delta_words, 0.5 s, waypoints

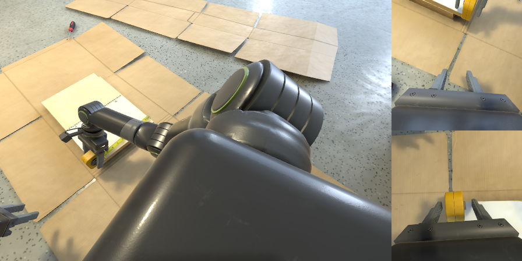R -383 714 346, -27 90 -33, -77 0 64, 72. L -501 650 141, 17 91 38, 92 0 -40, 46. Camera 799, 0 83 55, 100 0 0

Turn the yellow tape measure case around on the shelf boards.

R left 1 close 40 L right 0
